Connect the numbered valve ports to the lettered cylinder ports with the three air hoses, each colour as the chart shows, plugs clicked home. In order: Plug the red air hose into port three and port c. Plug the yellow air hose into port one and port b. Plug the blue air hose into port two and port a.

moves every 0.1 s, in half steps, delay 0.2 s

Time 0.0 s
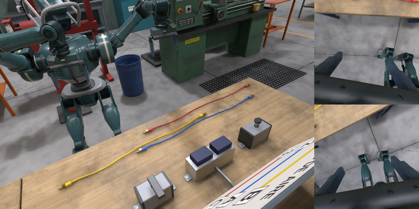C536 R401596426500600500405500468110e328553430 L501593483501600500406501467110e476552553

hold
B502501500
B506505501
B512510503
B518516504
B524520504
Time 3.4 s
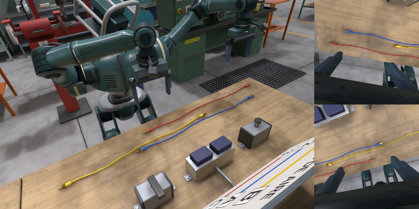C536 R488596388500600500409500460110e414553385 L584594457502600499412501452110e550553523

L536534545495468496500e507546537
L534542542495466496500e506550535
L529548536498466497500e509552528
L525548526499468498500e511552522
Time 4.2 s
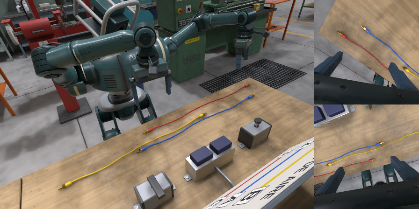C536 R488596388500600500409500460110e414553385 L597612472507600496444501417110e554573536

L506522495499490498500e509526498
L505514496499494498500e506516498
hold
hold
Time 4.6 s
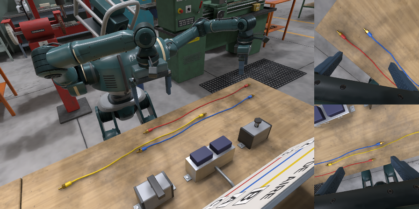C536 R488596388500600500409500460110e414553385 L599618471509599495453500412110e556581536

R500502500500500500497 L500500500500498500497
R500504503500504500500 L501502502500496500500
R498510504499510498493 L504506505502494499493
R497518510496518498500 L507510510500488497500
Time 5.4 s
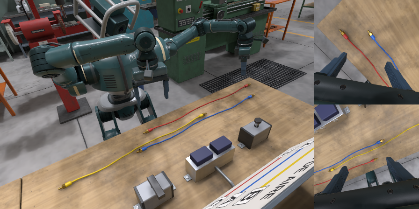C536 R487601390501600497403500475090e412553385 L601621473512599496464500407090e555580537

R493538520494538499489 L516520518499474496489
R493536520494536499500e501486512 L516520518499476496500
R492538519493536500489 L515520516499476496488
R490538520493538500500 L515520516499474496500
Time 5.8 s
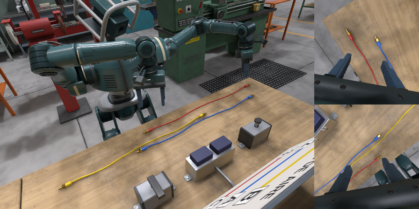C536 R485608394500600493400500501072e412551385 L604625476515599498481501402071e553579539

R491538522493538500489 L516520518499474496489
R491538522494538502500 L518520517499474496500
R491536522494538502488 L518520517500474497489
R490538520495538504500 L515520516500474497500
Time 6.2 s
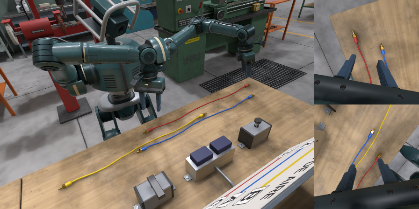C536 R483618400496599487406500533050e414549388 L608630481519598501503500400050e552578540

R490538520495538504491 L515520516502476496491
R491540522495538504500 L516520518501476494500
R491542522494538505500e530496523 L516524518501474494500
R490546523494536505500e531498522 L516526518502474496497
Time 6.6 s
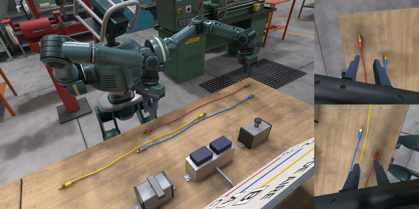C536 R481627404489598485419500559033e419548391 L612634484521598505522500402032e552578539

R490550523495536504500e532506516 L515528516500476497500
R490550520498534504500e531512512 L514526515500478497500
R493544518498530504497 L511522514500480497500
R497532512497520502500 L508516511502486499500
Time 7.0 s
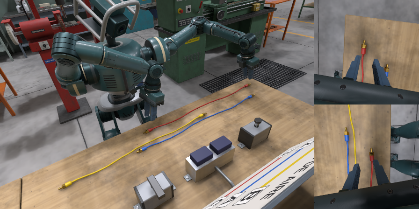C536 R479637409481597485439500579033e425548396 L615640488522597510540500409029e553578539

R498520507498512501500 L505510506502492499500
R498510504
hold
hold
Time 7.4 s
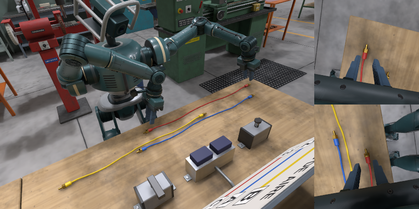C536 R478643411477597487451500587030e430550397 L617643490522597513549500413029e554578538

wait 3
R500510500 L501510502
R497524500 L502522503500498500500
R496538498 L501538504
R496548498500502500500 L499548506
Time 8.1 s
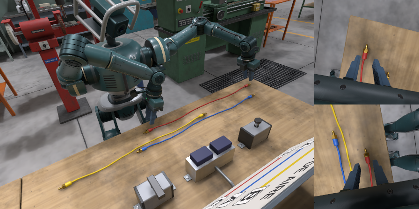C536 R478644412478597487451500587030e431551397 L617644490523597513549500413029e554578538

R497546500 L500544503
R499538498e513526490 L500536500
R500526500e506524485 L500524500500498500500
R500514500e502520486 L498514501
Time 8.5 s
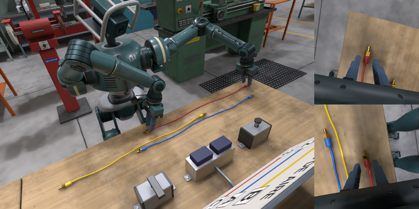C536 R477654411477597487451500587030e434555396 L617653491522597513549500413029e555579537

R500506500 L498506501
L500502500
hold
R500500500500500500470 L500500500500500500470
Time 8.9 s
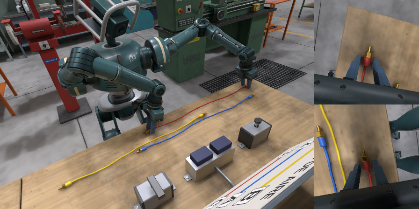C536 R477658411477597487451500587030e435559394 L617657491522597513550500414029e556580536

hold
hold
hold
hold
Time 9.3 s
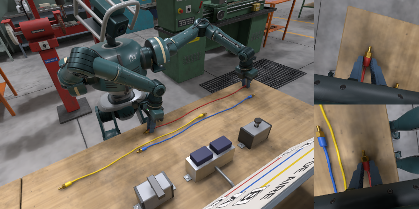C536 R477658411477597487451500587014e435559394 L617657491522597513550500414015e556580536

hold
R500498500 L500498500
R503490500 L499490498
R507480502 L495480496
R509466506 L489466496
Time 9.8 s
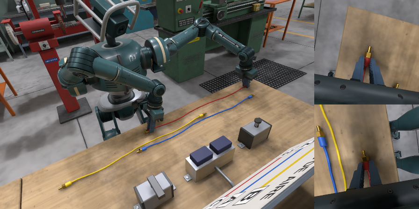C536 R477657411477597487451500587013e435559394 L617657491522597513550500414013e556580536

R513456508 L487456492
R512460506 L487460492
R506474505 L492474496
R504488502 L498488497
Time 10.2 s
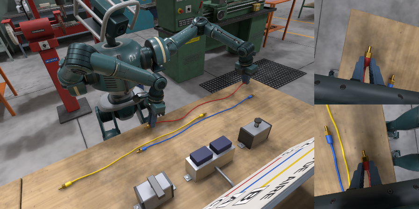C536 R479649412478597487451500587013e434557395 L615649490523597513550500414013e554578537

hold
R500500500
hold
hold
hold
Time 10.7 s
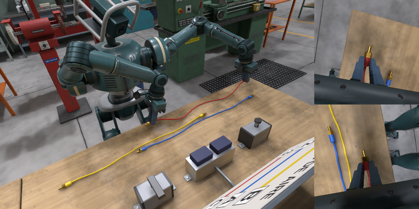C536 R480647413477597487451500587013e433555395 L614646490522597513550500414013e553578538

R503496498500496500500 L495498494500504500500
R506492495500492500500 L492494486500510500500
R512488489500486500500 L486486475500516500500
R516482485500478500500 L478480464500520500500
R520476480500472500500 L470474450500528500500
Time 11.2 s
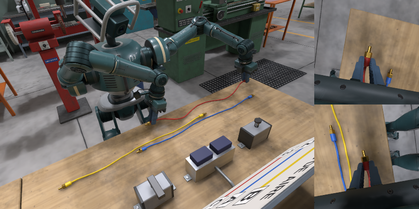C536 R481646412478597487449500586013e433555395 L613646488523597512547500412013e553578538

R525470476500468500500 L467470442500532500500e506512498
R526468475500466500500 L465470439498534501500
R528468474500464500500 L463468437498536501500
R526470475500464500500 L463468437500536500500
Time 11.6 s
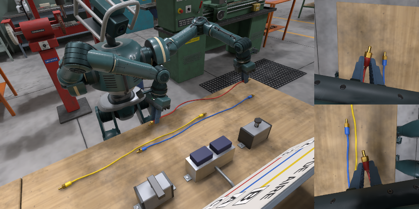C536 R485641408481597483432500574013e432555394 L607640478525596508529500404013e554579537

R528468474500464500500 L462468436500538500500
R528468474500466500500 L463470437500536500500
R526470475500464500500 L463470437500536500500
R528476477500464500500e498498501 L463474437500536500500
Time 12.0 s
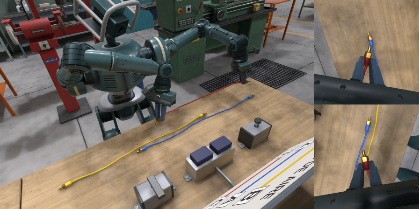C536 R491634402486597478415500552013e431555393 L599633464526597500501500400013e558582534

R529482476499464498500 L462480436500536500500
R529492476499464498500 L462492436500536500500
R528502474500464500500 L462502436500536500500
R526510475500466500500 L463510437500536500500
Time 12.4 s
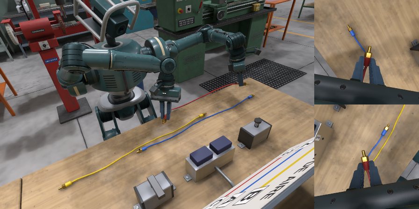C536 R497629397493597475404500527013e431556393 L591628450525597493473500404013e563589526

R528518477500464500500 L462518439498536501500
R528520477500464500500 L461520437498536501500
R528522477500464500500 L461522434500536500500
R528522477499466498500 L462522439500534500500
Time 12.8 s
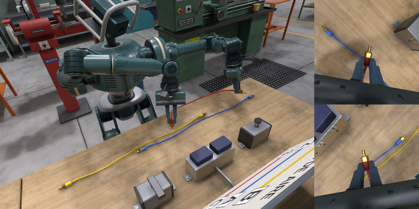C536 R503631391500597474400500500013e432560391 L582630436522597486448500415013e568599515

R528522477499466498500 L463524440500534500500
R526526478500468500500 L468526444499532498500
R523532478500472500500 L477530450499528498500e501520462
R520534477500478500500 L487534460498522501500
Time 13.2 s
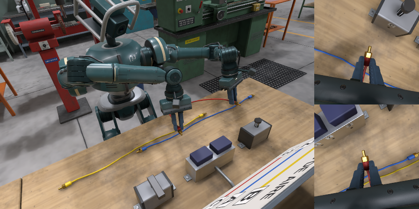C536 R510635386507597475404500473013e434566388 L573635422517597481427500432013e570608502

R517536480500482500500 L495536466498518501500
R514536482500486500500 L501536474500514500500
R509530486499492498500 L505532484500508500500
R506522491499496498500 L506522491500504500500
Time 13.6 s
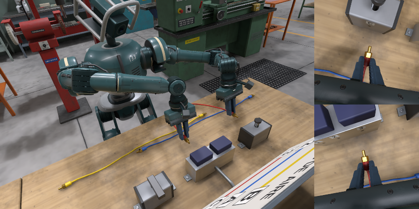C536 R514643381511597477410500455013e436573386 L570642412514597478415500447013e570612495

R502514493500498500500 L504512495
L502506496500502500500
hold
hold
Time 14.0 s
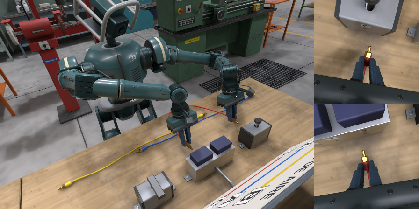C536 R516649378512597477413500451013e436577386 L571647410513597478413500451013e570614494

hold
hold
R501500494 L506500498
R500500487 L514502495
R500502477 L522504489500498500500
